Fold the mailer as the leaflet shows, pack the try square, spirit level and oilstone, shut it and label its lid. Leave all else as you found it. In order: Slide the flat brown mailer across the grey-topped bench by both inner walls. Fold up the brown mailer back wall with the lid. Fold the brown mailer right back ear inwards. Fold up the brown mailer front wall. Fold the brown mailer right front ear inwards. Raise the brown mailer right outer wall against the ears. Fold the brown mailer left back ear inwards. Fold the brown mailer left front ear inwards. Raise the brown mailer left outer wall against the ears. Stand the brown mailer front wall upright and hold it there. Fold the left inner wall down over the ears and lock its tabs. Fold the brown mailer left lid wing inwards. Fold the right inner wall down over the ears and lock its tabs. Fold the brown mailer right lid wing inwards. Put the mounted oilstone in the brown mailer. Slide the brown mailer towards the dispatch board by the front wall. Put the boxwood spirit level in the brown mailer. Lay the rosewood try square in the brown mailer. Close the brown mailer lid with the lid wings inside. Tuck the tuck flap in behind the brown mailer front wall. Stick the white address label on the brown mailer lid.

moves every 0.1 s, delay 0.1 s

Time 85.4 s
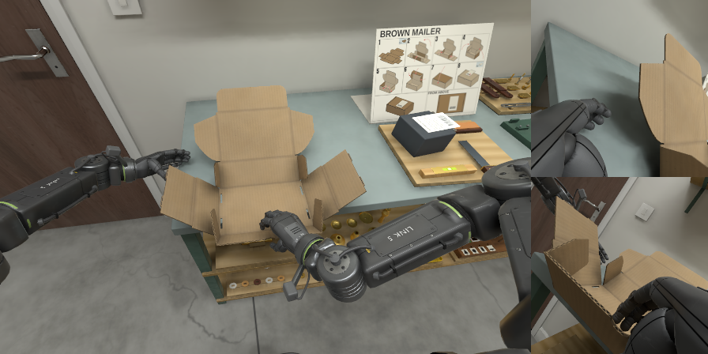C549 R502628317463588531458454578024t513522603i517557604m503560605r490562602l477564592e596571302 L443623365595526486492478403081t512527593i518395594m503394595r489394592l475399575e397579279 E492549

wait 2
Ri500501500m500501500
hold
R501498499 L501498498
hold
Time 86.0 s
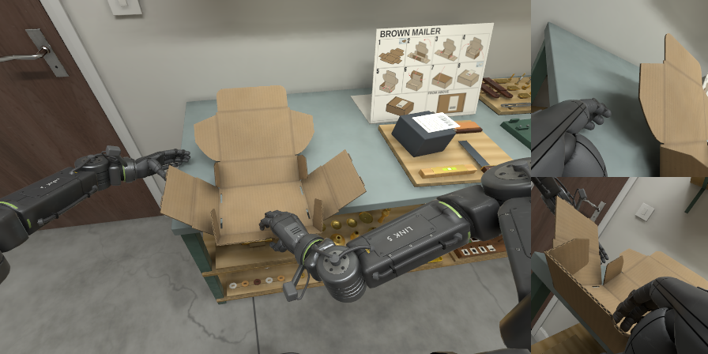C549 R502628317463588531458454578032t513517605i518561605m503562605r490562602l477564592e596571302 L443623365595526486492478403081t512527593i518395594m503394595r489394592l475399575e397579279 E492549

hold
L501498498
hold
hold
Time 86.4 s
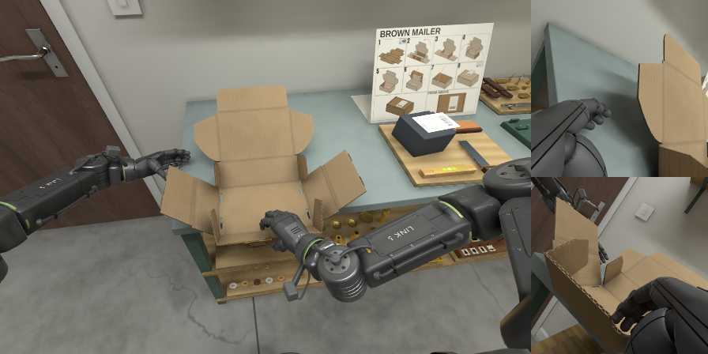C549 R502628317463588531458454578032t513517605i518561605m503562605r490562602l477564592e596571302 L443622365595526486492478403081t512527593i518395594m503394595r489394592l475399575e397579279 E492549

Rt500501500r500499500l500499500 L500499499
R500500498501501500500t500505500i500495500m500495500r500495500l500495500e502506497
Rr500495500e502509495
R500500499501502500500t500505500i500495500m500495500r500495500l500495500
R501500499501502501500t500505500i500495500m500495500r500494500l500495500e502509495
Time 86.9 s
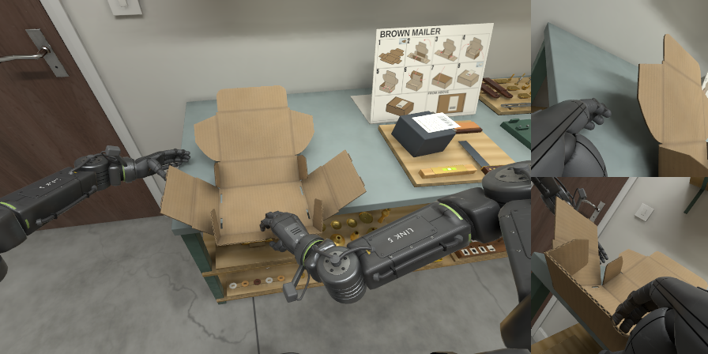C549 R502628317464587532459454578022t513522605i518556605m503557605r490557602l477559592e597573301 L443623365595526486492478403081t512527593i518395594m503394595r489394592l475399575e397579279 E492549

R501499499502503501500i500495500m500495500r500495500l500495500e501509496
Rt500504500i500495500m500495500r500494500l500495500
R500499499502502500500t500504500i500495500m500495500r500494500l500495500
R500500500501502500500t500505500i500495500m500495500r500494500l500495500e499508497
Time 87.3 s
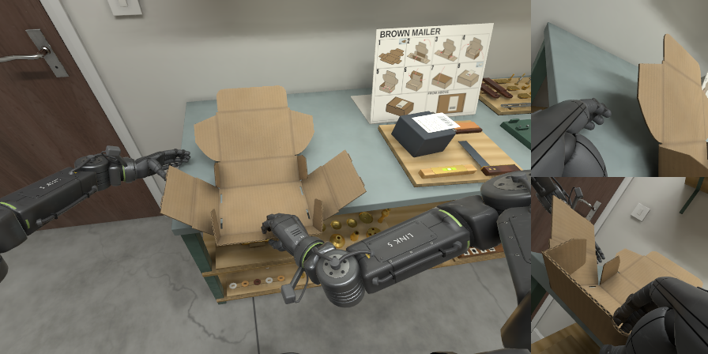C549 R503628317464587534461452579013t513526605i518551605m503552605r490551602l477553592e597576300 L443623365595526486492478403081t512527593i518395594m503394595r489394592l475399575e397579279 E492549

R499499507494502499500t500505500i500495500m500495500r500494500l500495500e502502498
R498497515486502499500t500505500i500494500m500495500r500494500l500495500
R497495522481502499500t500505500i499500500m500495500l500495500
R497494524479502499500t500506498i499496498m500499499r500496499l500494500
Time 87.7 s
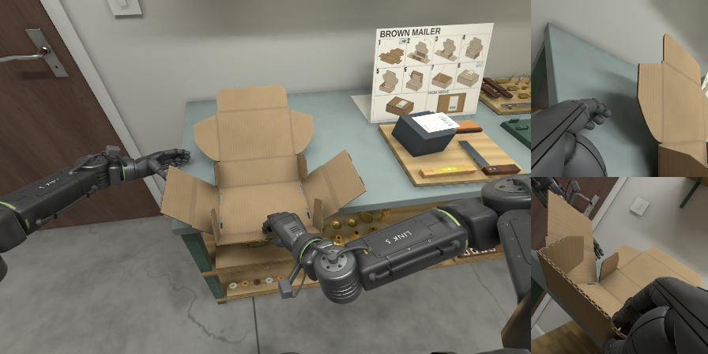C549 R502628320465590528462460583003t513531605i518546606m503545605r490543603l477547592e597574300 L443622365595526486492478403081t512527593i518395594m503394595r489394592l475399575e397579279 E492549

R497495525478502498500t502519491i499489495m500497497
R497495525478502499500t504530483i499482491m500493495
R497495525478502499500t504532480i499480490m501492495r501495498
R497496526478502499500t504531482m501492496e489470513
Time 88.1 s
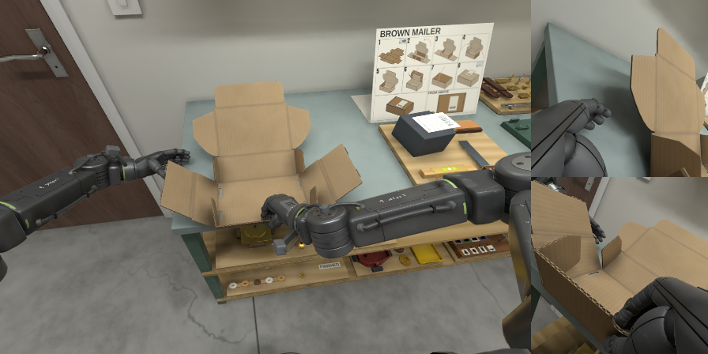C549 R501626327467594505464483592000t514534604i517545605m503544604r490541602l477542592e596565304 L443622365595526486492478403081t512527593i518395594m503394595r489394592l475399575e397579279 E492549

R497497525478502499500r501495497e485470514
R497498524480502499500t503530482e482472514
R498502516486502500500m500493497r500496498
R499505508
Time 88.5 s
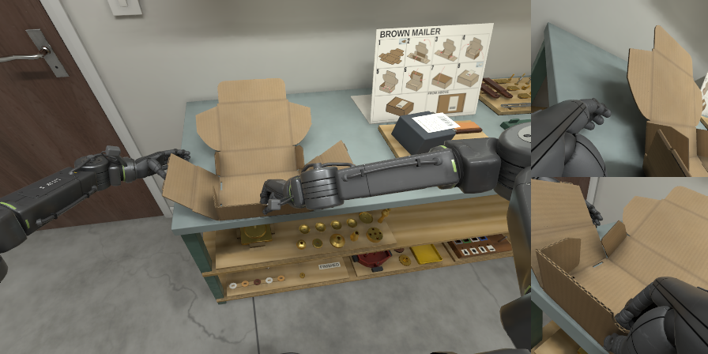C549 R500626335468593482465506594000t514534604i517545605m504543604r490540601l477542592e591556308 L443623364595526486492478403081t512527593i518395594m503394595r489394592l475399575e397579279 E492549

R501506501497500500500
hold
hold
hold
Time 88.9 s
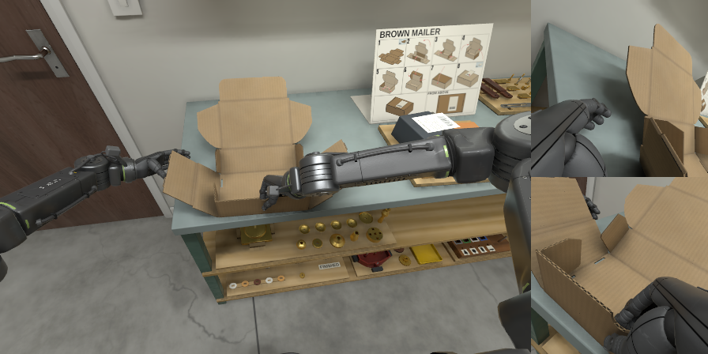C549 R500627337468592478466510593000t514534604i517545605m503543604r489540601l477542592e591556309 L443623365595526486492478403081t512527593i518395594m503394595r489394592l475399575e397579279 E492549

L503499509498501499500
L507499518496502498500
L519497521492502497500
L530496516488500496500
